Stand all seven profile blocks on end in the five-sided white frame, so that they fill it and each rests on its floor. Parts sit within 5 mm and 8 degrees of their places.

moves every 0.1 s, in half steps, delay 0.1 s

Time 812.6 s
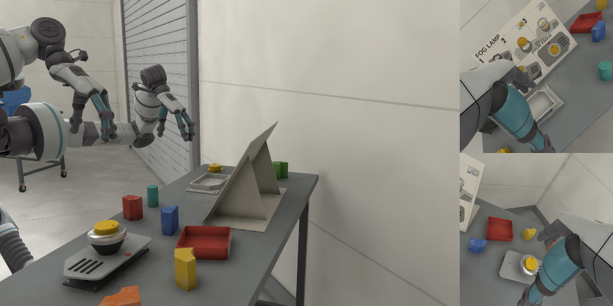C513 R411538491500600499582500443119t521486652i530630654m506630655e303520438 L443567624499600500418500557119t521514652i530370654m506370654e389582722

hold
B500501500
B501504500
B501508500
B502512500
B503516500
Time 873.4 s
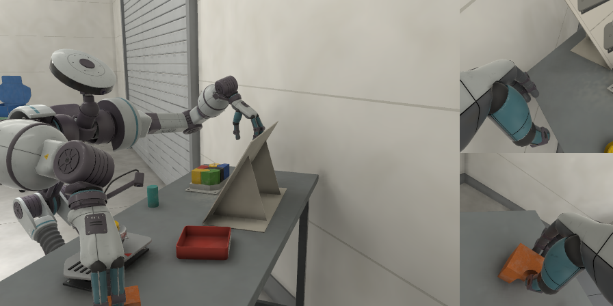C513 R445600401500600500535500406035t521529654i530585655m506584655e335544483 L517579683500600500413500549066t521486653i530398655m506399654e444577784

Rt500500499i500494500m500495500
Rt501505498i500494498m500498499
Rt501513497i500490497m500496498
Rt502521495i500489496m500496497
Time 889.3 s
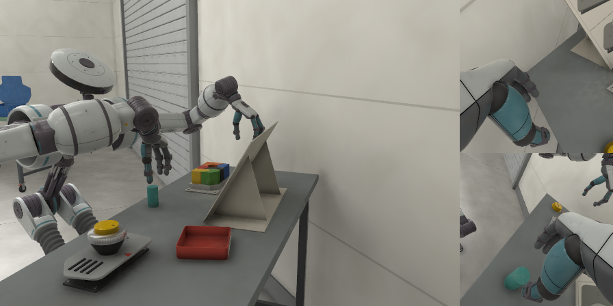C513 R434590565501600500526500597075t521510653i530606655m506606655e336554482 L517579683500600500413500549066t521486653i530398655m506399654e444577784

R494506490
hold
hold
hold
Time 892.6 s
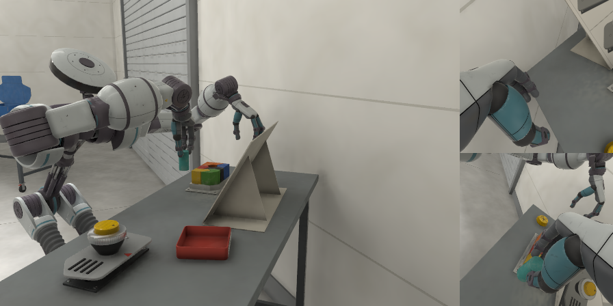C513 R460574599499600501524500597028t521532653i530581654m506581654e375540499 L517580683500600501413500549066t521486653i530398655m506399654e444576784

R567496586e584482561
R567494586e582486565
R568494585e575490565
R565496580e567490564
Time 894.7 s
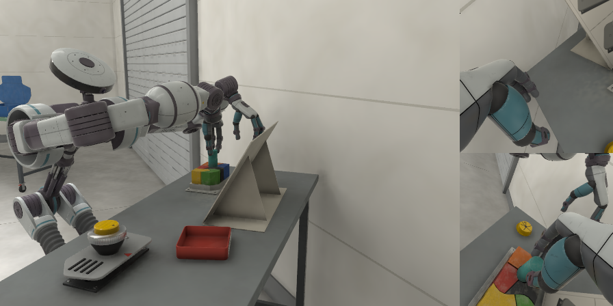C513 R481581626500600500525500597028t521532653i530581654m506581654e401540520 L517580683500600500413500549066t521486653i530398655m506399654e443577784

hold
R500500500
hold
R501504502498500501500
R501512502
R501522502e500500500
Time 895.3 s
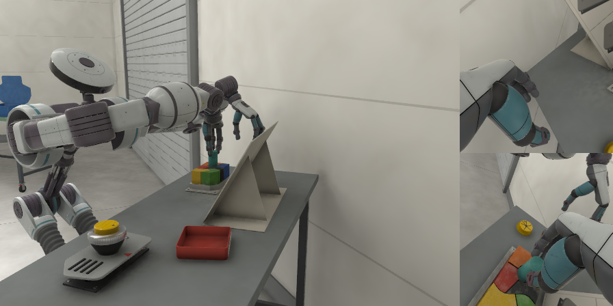C513 R481583626499600499524501597028t521532653i530581654m506581654e401540520 L517579683500600500413500549066t521486653i530398655m506399654e443576784

R500532500e502510499
R500534500e500514496
R500536500
R500530500
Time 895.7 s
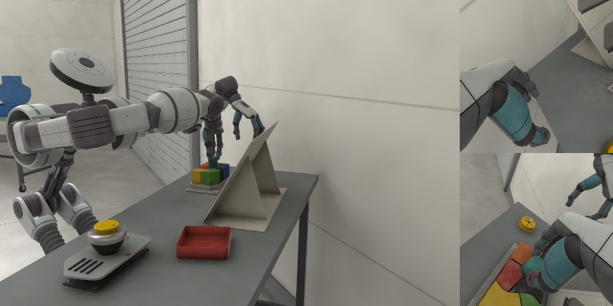C513 R482590626499600499525501597028t521532653i530581654m506581654e401543520 L517580683500600500413500549066t521486653i530398655m506399654e444577784

R500518500
R498510501
R498504501
R500502500
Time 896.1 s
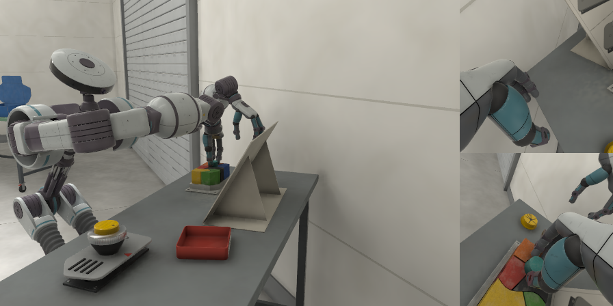C513 R481592626499600499524501597028t521532653i530581654m506581654e402544519 L517579683500600500413500549066t521486653i530398655m506399654e444577784

hold
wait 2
R500500500t500508499i500495499m500498500
R500502500t499500500i500499500m500499500
Rt500499500i500501500m500501500
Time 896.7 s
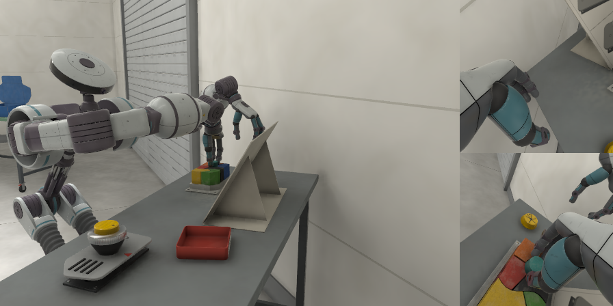C513 R481593626499600499524501597029t521531653i530581655m506581655e402544519 L517580683500600500413500549066t521486653i530398655m506399654e444577784

hold
Rt501500500i500501500m500501500
R500500500t500499500i500501500m500502500
R500496500t500495500i500506500m500506500
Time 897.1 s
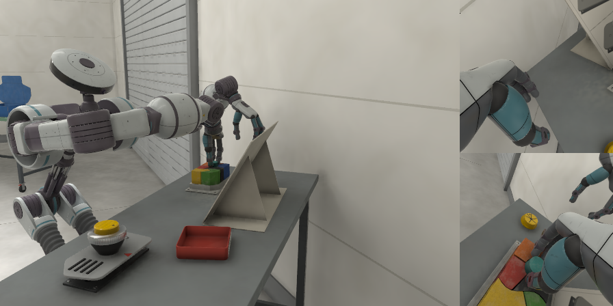C513 R481593626499600499524501597032t521530653i530583655m506582655e402544519 L517580683500600500413500549066t521486653i530398655m506399654e444577784

R500488500t500491500i500511500m500510500
R500470500t500490500i500512500m500511500
R496450500m500508500e495468503
R479426496t500497500
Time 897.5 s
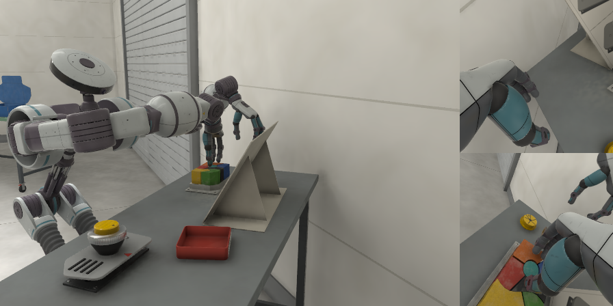C513 R481588626499600499524501597053t521521653i530595655m506594655e401541520 L517580683500600500413500549066t521486653i530398655m506399654e443577784

R459410494
R443408491e461448479
R436412487
R443426491
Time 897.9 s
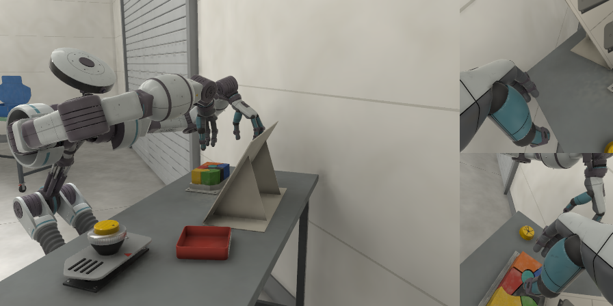C513 R472570625500600499525501597057t521519653i530596655m506596655e394531516 L517580683500600500413500549066t521486653i530398655m506399654e443577784

R454444493
R476470496
hold
R501502502
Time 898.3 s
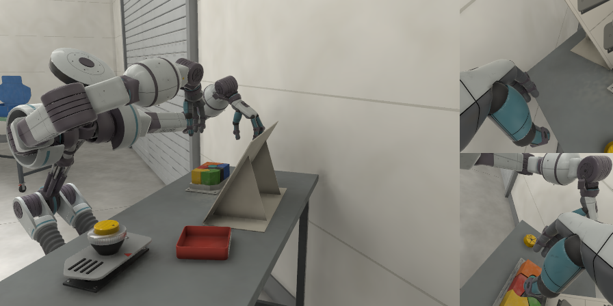C513 R464560623500600499525501597057t521519653i530596655m506596655e390528514 L517579683500600500413500549066t521486653i530398655m506399654e443577784

hold
R500500500
hold
hold
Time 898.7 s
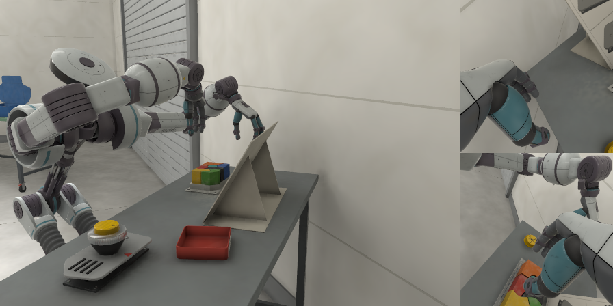C513 R464560623499600499525501597057t521519653i530596655m506596655e390528514 L517580683500600500413500549066t521486653i530398655m506399654e443576784

hold
hold
hold
hold
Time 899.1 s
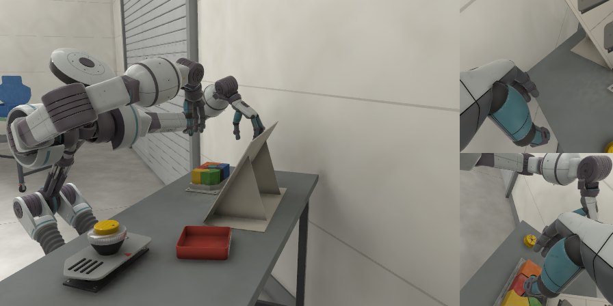C513 R464560623499600499525501597057t521519653i530596655m506596655e390528514 L517580683500600500413500549066t521486653i530398655m506399654e443576784

hold
hold
hold
hold
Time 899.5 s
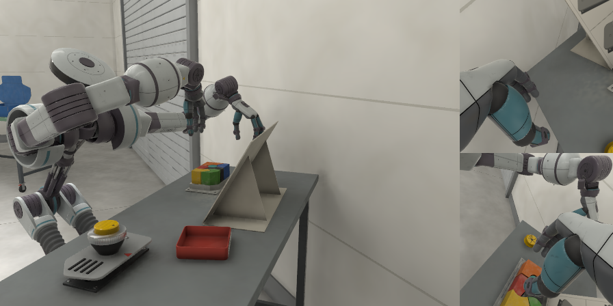C513 R464560623499600499525501597057t521519653i530596655m506596655e390528514 L517580683500600500413500549066t521486653i530398655m506399654e443576784

done
